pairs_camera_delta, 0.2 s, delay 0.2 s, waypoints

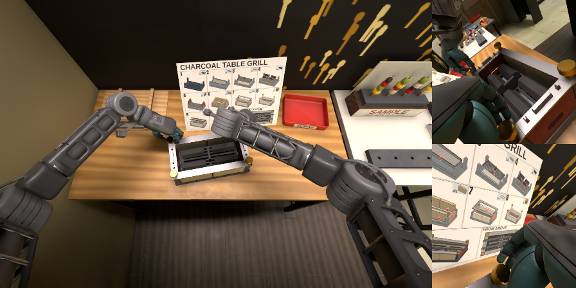R 96 -65 788, 3 39 92, 70 -66 26, 33, tips 15 22 124, 24 71 126, 6 71 125, -10 42 61. L -177 -18 767, 2 41 91, -100 -5 4, 31, tips 15 -23 124, 24 -69 125, 6 -70 125, -10 -42 59. Base. Head 1 66. Camera 825, 0 -40 -91

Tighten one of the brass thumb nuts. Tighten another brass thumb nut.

R: position x=+0 y=+0 z=+0 rotation rx=+0.0 ry=-18.3 rz=-39.8 thumb thumb_x=+0 thumb_y=+0 thumb_z=+0 index index_x=+0 index_y=-1 index_z=+0 middle middle_x=+0 middle_y=+0 middle_z=+0 ring ring_x=+0 ring_y=-1 ring_z=+4 | L: position x=+1 y=+1 z=+0 rotation rx=+0.3 ry=-17.2 rz=-39.5 grip=-1 thumb thumb_x=+0 thumb_y=-1 thumb_z=+0 index index_x=+0 index_y=-1 index_z=+1 middle middle_x=+1 middle_y=+0 middle_z=+0 ring ring_x=+0 ring_y=+2 ring_z=+6 | base forward=+0 left=+0 turn_left=+0.0 | head pan=+0.1 tilt=+0.0
